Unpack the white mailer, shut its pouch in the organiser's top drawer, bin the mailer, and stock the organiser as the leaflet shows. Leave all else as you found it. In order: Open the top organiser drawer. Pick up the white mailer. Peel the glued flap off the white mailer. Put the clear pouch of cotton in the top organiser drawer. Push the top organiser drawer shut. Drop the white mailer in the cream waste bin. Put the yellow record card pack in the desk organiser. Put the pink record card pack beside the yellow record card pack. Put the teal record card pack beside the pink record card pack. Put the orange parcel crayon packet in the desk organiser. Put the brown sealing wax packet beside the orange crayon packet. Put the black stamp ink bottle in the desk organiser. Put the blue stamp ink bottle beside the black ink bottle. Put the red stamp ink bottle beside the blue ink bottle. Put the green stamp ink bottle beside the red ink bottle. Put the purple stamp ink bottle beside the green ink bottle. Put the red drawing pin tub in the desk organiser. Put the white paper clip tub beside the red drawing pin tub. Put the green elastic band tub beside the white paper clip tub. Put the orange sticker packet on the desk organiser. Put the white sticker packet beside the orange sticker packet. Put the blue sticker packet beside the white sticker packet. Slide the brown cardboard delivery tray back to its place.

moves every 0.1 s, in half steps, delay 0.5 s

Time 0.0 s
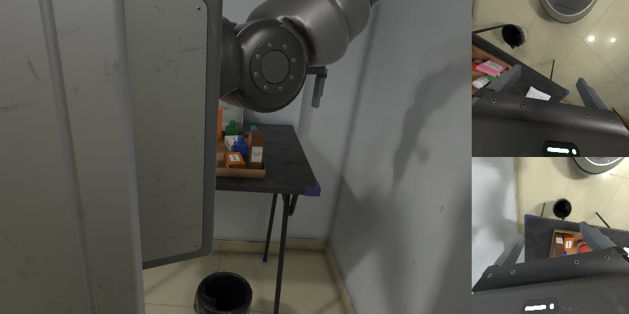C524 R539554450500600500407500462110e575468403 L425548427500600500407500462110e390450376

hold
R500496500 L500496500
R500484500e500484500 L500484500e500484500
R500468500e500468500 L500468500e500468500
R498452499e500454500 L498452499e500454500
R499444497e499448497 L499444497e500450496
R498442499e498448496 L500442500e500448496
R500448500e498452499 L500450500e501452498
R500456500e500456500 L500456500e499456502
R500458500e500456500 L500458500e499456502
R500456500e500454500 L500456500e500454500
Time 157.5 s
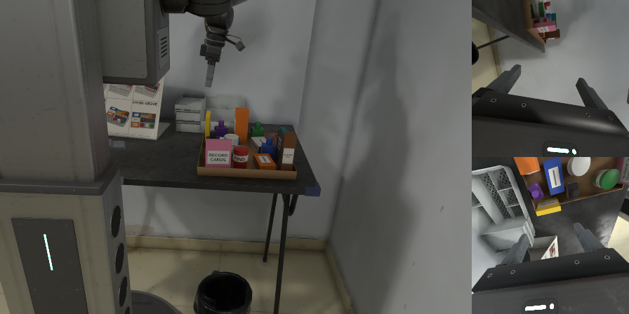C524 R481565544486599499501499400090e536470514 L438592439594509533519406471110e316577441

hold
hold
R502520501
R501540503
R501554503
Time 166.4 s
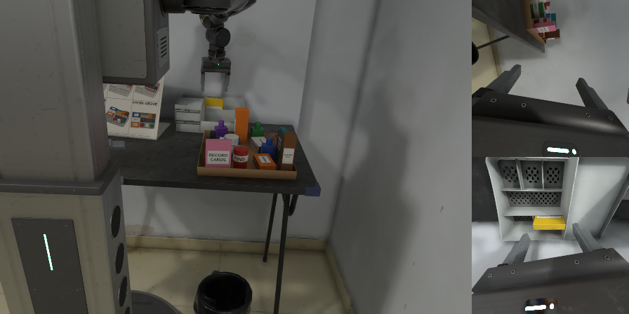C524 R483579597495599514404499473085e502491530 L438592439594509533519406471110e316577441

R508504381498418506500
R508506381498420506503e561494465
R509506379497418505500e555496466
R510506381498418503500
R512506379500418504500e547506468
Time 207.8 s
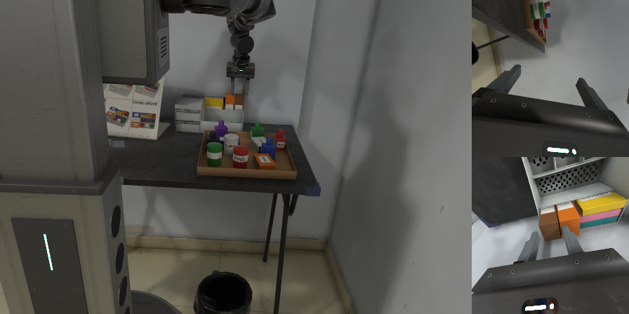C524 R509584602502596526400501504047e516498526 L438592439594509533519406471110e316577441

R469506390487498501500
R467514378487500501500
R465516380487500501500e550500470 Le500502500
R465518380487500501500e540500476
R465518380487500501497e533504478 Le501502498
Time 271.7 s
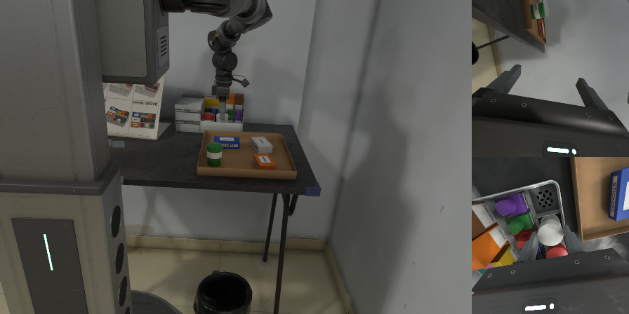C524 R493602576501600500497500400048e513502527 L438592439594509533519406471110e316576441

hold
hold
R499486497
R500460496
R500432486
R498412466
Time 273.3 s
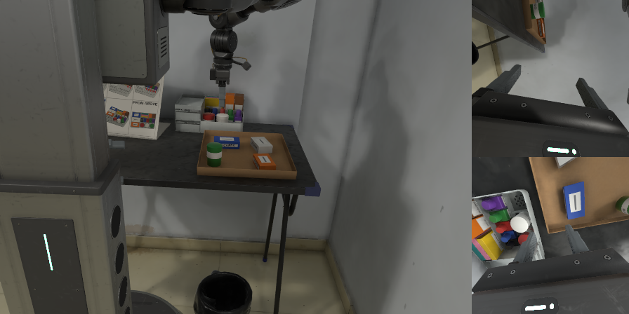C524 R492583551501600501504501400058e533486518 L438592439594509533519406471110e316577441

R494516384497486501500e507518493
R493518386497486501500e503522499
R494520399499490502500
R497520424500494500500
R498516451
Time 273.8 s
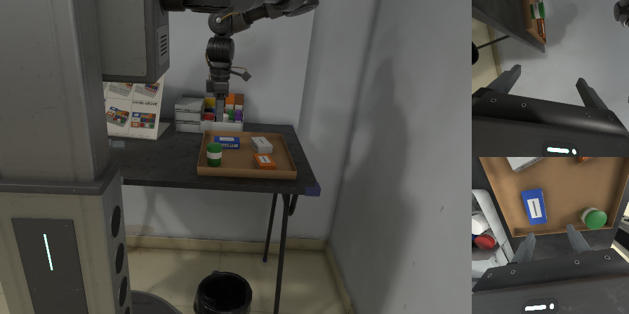C524 R491587522500600501514501401063e543490512 L438592439594509533519406471110e317576441

R498508477
hold
hold
R502500501
R502504501
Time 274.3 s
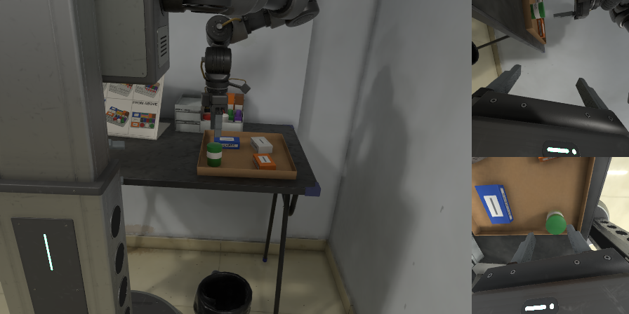C524 R490591499500600501522501403063e544496511 L438592439594509533519406471110e316576441

R500520500
R500540500
R501550498
R501548498
R501530498
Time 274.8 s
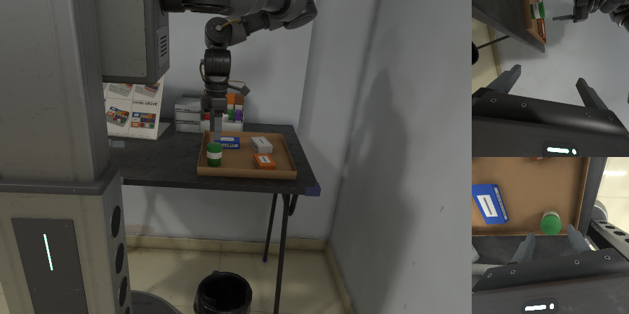C524 R490592497500600500523500403063e543498512 L438592439594509533519406471110e316576441

hold
hold
R500500500499500502497
R500500500
hold
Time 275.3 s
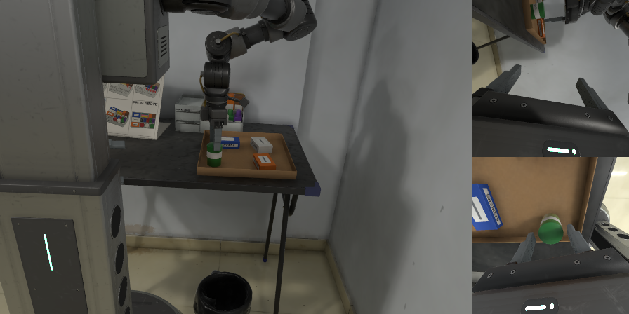C524 R490602497500600500523500403063e543505510 L438592439594509533519406471110e316576441

R500500500500500500497
hold
R500500500501500498497
hold
R500500500500500500497
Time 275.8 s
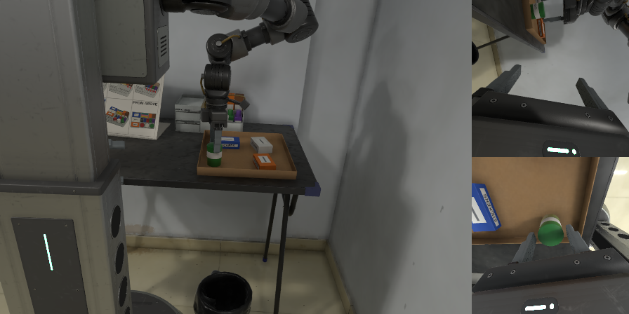C524 R490602497500600500522500403060e544506509 L438592439594509533519406471110e316576441

hold
R500498500500500500497
hold
R500500500500500500497
hold
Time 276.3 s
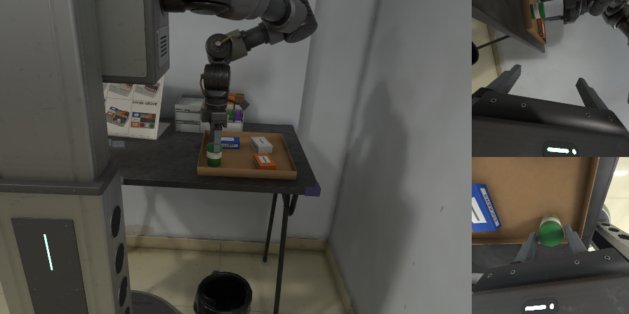C524 R490602497500600500523500403051e543506510 L438592439594509533519406471110e316576441

hold
R500494500
R501472503
R502444508
R504420527e507426504
R509410549500502500500e516410498
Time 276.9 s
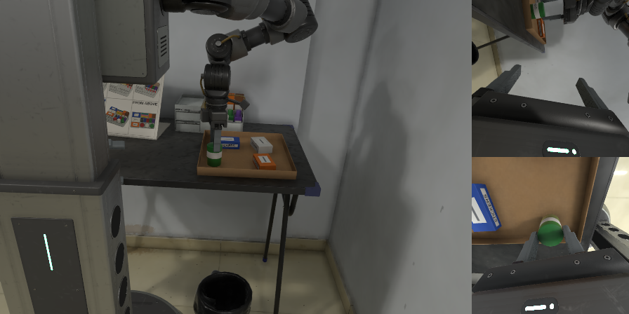C524 R490602497500600500522500403048e544506510 L438592439594509533519406471110e316576441

R515422576500506500500e516418489
R520444594498512499500
R525470609498512499500
R527486617500512500500
R526496619500512500500
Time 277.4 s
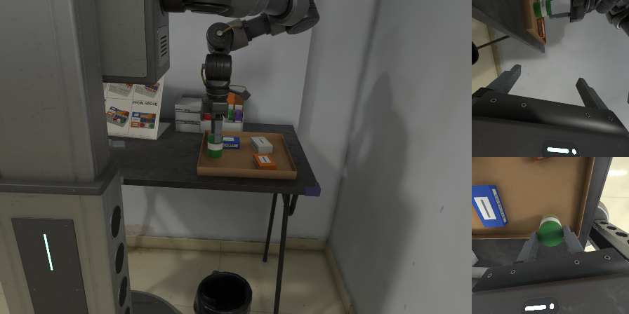C524 R491593499500600500523500403048e545499510 L438592439594509533519406471110e316576441

R524500618502512501500
R524500618503512499500e471496522
R527502617503510499500e467496526
R526500619501510498500e454496535
R524502618500512500500e447504537
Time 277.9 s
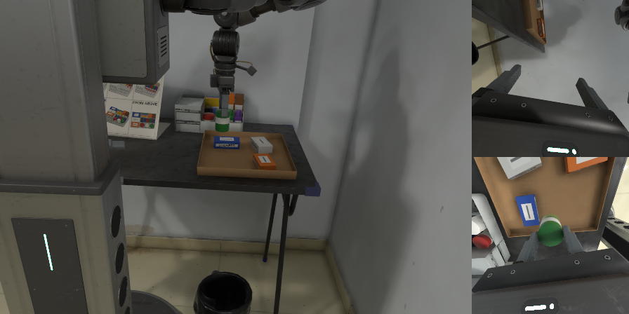C524 R496581522500600499515499401048e548486508 L438592439594509533519406471110e316576441

R524502618501514498500e441506540
R526506612503514499500e433510540
R520508591e435518534
R513512565e445516526
R507512533e469512515
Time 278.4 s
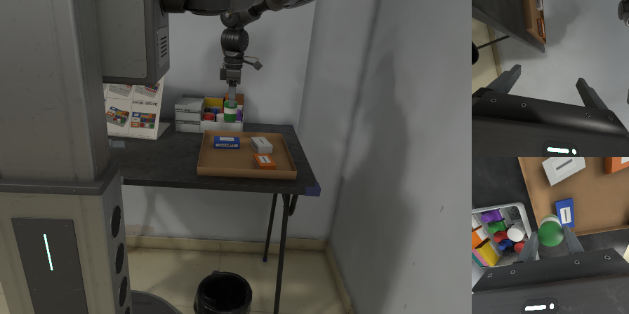C524 R502581550500600499505499400048e541485513 L438592439594509533519406471110e316577441

Re488502504
hold
hold
hold
hold
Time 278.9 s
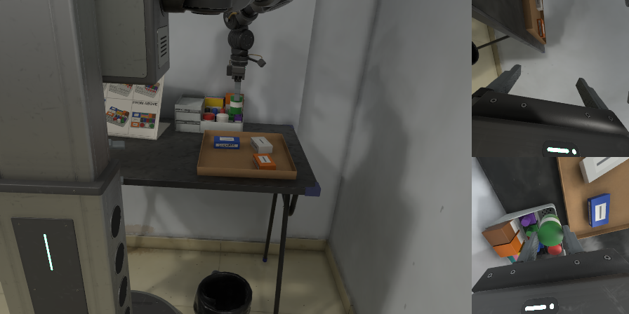C524 R507582575499600499497499400048e526488522 L438592439594509533519406471110e316576441

R500516496507502497500
R502530494514502497500
R501542491517500499500
R502544494517500499500
R500546496
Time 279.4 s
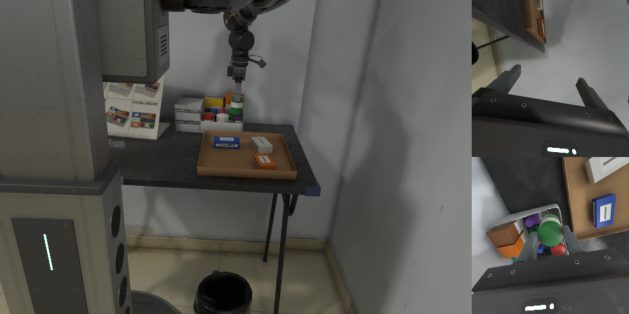C524 R507583576500600500497500400048e525488523 L438592439594509533519406471110e317576441

R500542500
R499540502493500500500
R500538504486498500500
R500532504483500501500
R500524504484500502500
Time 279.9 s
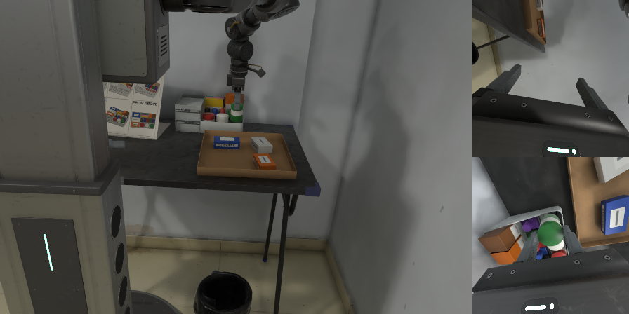C524 R508591575502599511496511401048e531492520 L438592439594509533519406471110e317576441

R499516502490500501500
R499508502
hold
hold
hold
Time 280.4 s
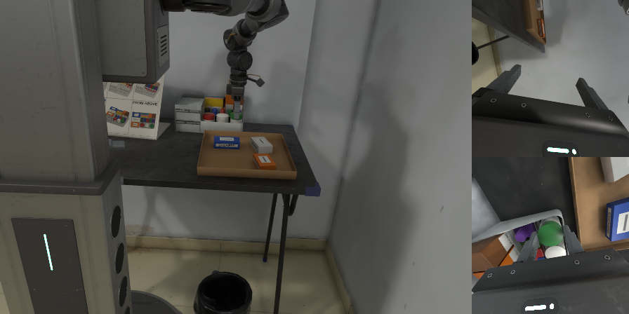C524 R507601576501600503496503400048e524499523 L438592439594509533519406471110e317576441

R500502500500500500507
hold
hold
hold
hold
hold
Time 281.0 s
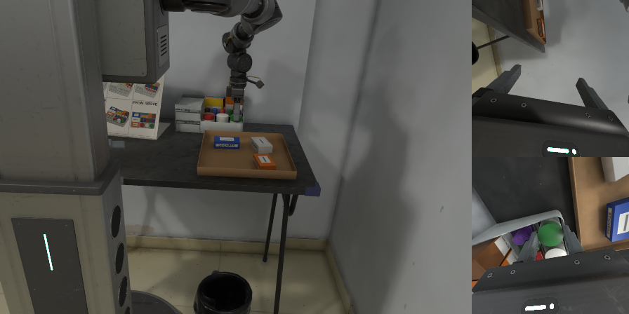C524 R507602576501600500497500400048e520502524 L438592439594509533519406471110e317576441

hold
R500500500
R500494500
R502470497
R504442491
R508416469500500500503
R514410445499498502511
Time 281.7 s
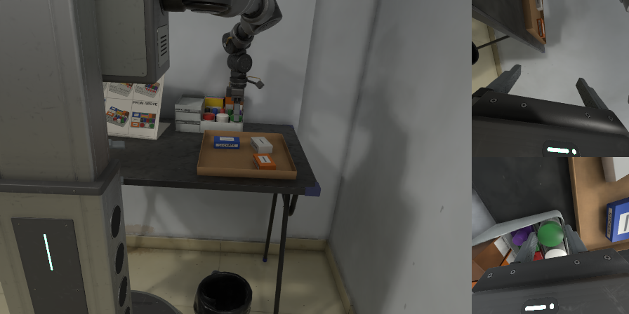C524 R507603576501600500497500400055e520502524 L438592439594509533519406471110e317576441

R525432414500494504500e601442446
R529468393500490504509e602464435 Le498504496
R531500382500490504500
R531518377497490505507
R531520382498490506500
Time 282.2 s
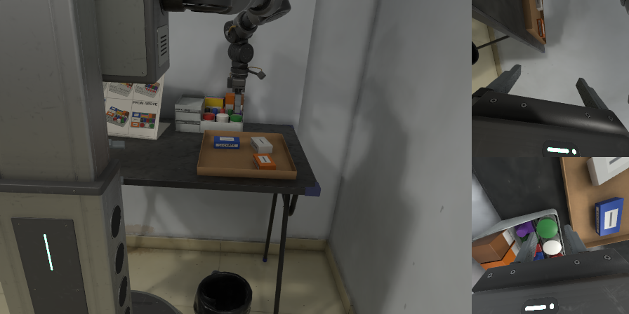C524 R508591572501600500497500400056e525495522 L438592439594509533519406471110e317576441

R532526380498490503507
R532526380500492504500
R532526380498492503507e563510417
R532526380498490506500e558512414
R531526382500490504508
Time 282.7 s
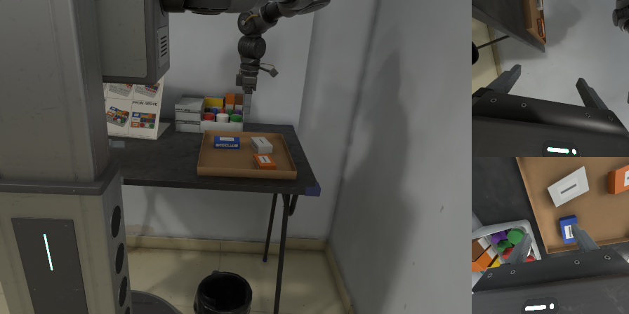C524 R515586546497600500504500400079e549488507 L438592439594509533519406471110e316576441

R531530382500490504500
R528536390500490504500
R522540414
R515540443
R507526474
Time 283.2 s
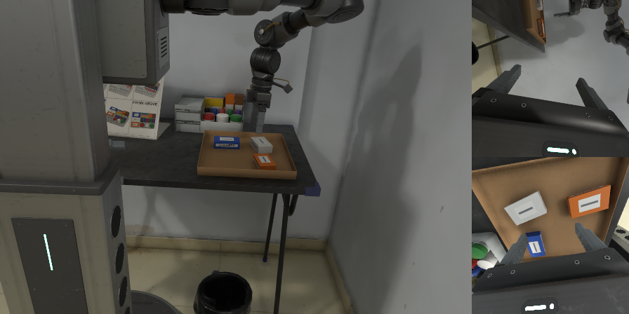C524 R523593517494600499512500401100e566491487 L438592439594509533519406471110e316577441

hold
hold
hold
R500520500
R500540500
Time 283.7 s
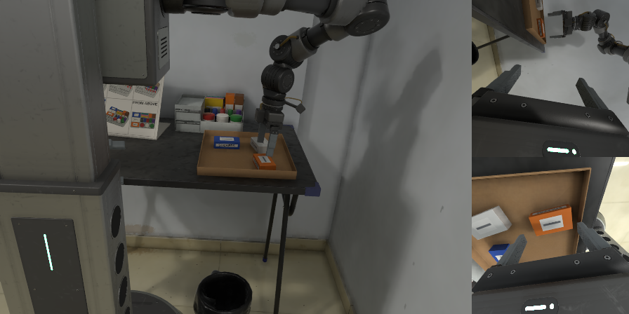C524 R529601496492600499517500402101e575497468 L438592439594509533519406471110e316577441

R500552500499498502500
R501546503499498502497
R500528500
R500512500
hold
R500500500501500498497
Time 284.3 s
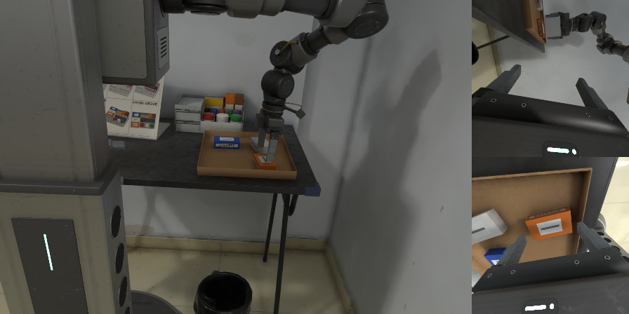C524 R529606495492600499517500402101e575499468 L438592439594509533519406471110e316577441

hold
R500498500500500500497
hold
R500498500500500500497
hold
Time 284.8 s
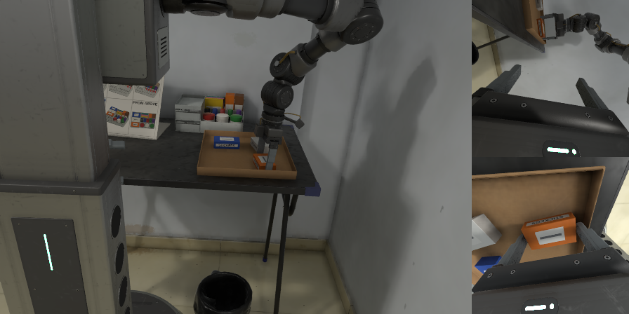C524 R529612495491600498518500402098e574501471 L438592439594509533519406471110e316577441

R500496500500502500500
R498476503500510500500
R494450506500522500500
R485422516500536500500
R474412529500548500500
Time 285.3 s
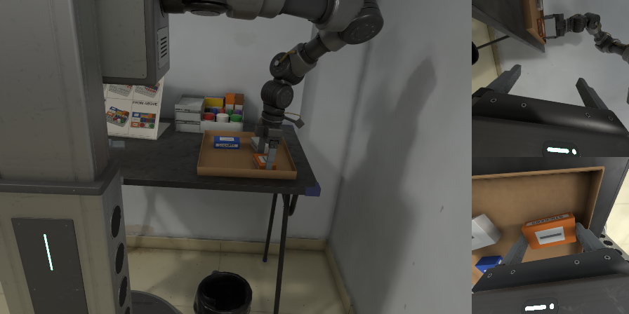C524 R529612495492600498518500402091e574501471 L438592439594509533519406471110e316577441

R459416552500556500500
R443432570498558499500
R432454583498554499500
R428472589500552500500
R428484589500550500500
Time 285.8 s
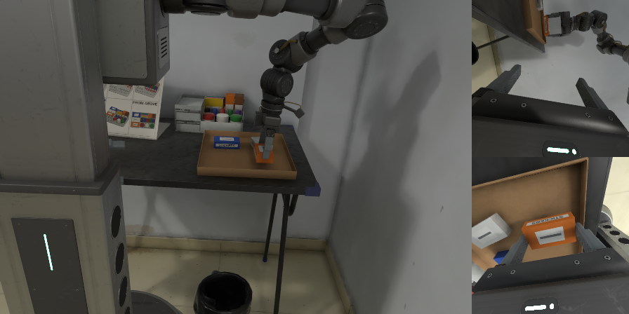C524 R528601497491600500501500400091e575498468 L438592439594509533519406471110e316577441

R426488588500548500500e429488602
R424488589500546500500e427490595
R425490590500546500500e426492585
R425490590500546500500
R428488589500546500500
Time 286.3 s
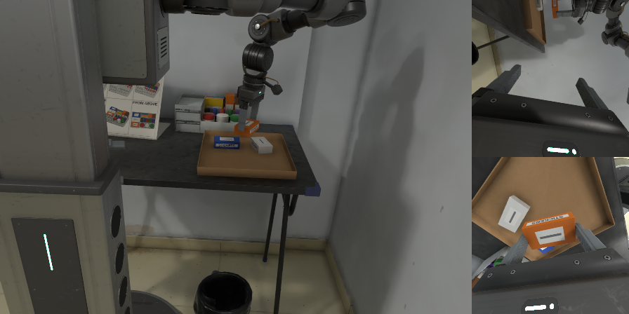C524 R513588516492600504456500410091e568493484 L438592439594509533519406471110e316577441

R425488590501546498500
R426490588503546499500
R425490590503546499500
R425488590502546501500e405498555
R425488590500548500500e394494550
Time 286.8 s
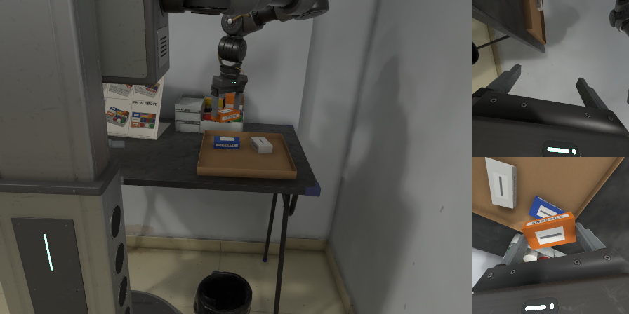C524 R495586538494600506424499435091e550492506 L438592439594509533519406471110e316577441

R426490588500548500500
R434492581501550498500
R443498570503546499500
R453500558503532499500
R465504544
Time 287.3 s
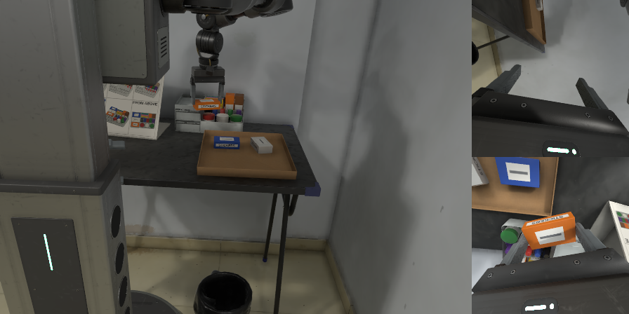C524 R477583559497600508405500469091e528492521 L438592439594509533519406471110e316577441

R479504525
R493502510
hold
hold
hold
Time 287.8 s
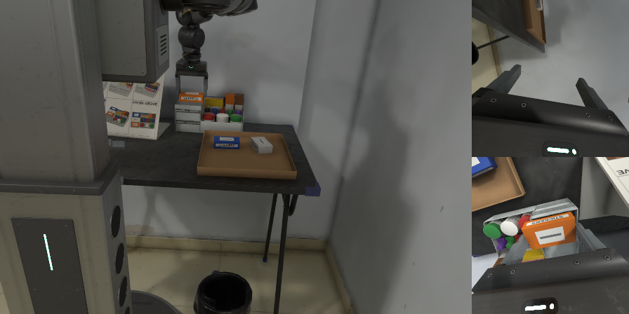C524 R462582577500600508400500503091e503493530 L438592439594509533519406471110e316576441

hold
R498506499499500502500
R498512496497502501500
R499518497
R499520497
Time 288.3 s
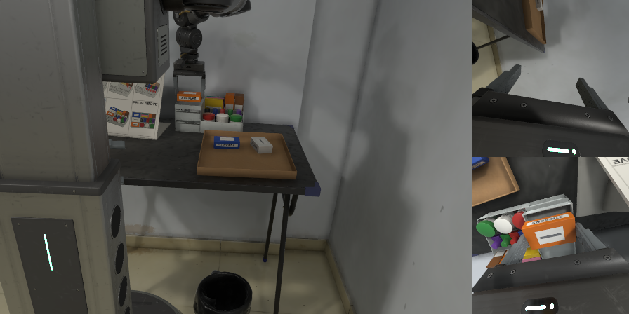C524 R460583579500600509400500503091e498494530 L438592439594509533519406471110e316576441

R500518496
R500516493
R501512491
R498510492
R499506494
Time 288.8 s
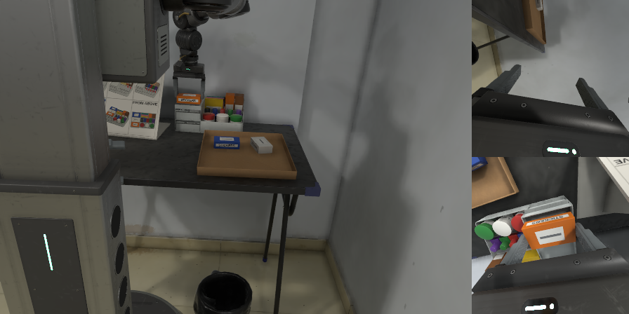C524 R460585579500600507400500504091e497496530 L438592439594509533519406471110e316576441

hold
hold
hold
R500500500500500500508
hold
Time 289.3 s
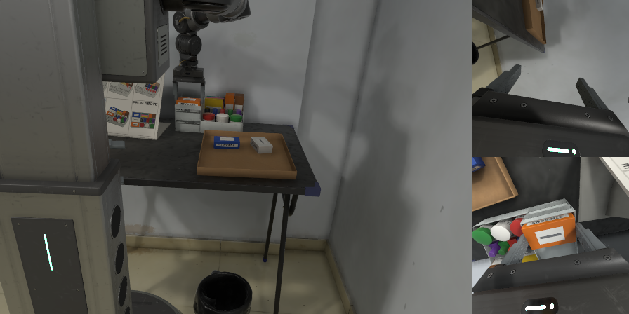C524 R460589577500600507400500504091e497498530 L438592439594509533519406471110e316576441

hold
hold
R501484498
R504458498
R514430493500498500500e528446501
R531416482500494500500e548426493
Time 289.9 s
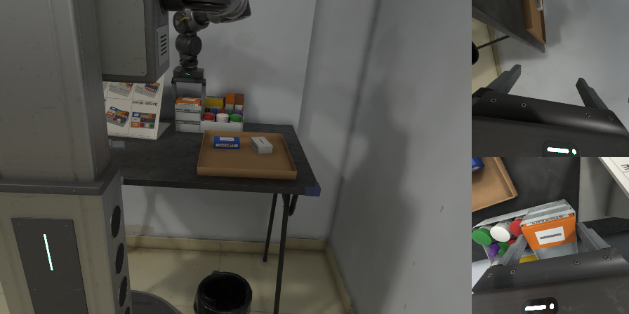C524 R460589577500600508400500504099e498498530 L438592439594509533519406471110e316576441

R545422472500480500500e569426485
R555444466499456502500e579444477
R567474460501436503500
R579496451501424503500
R591508444501420503500
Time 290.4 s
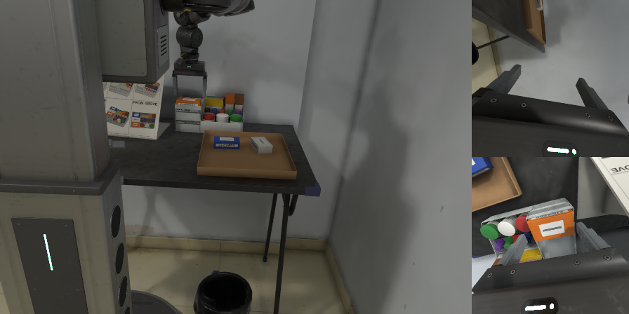C524 R461580576500600508400500503099e500494530 L438592439594509533519406471110e316576441

R597516439501420503500
R599520438501420503500e602496442
R601522436501420503500e595496438
R599522438501420503500e587496435
R602524435502420501500
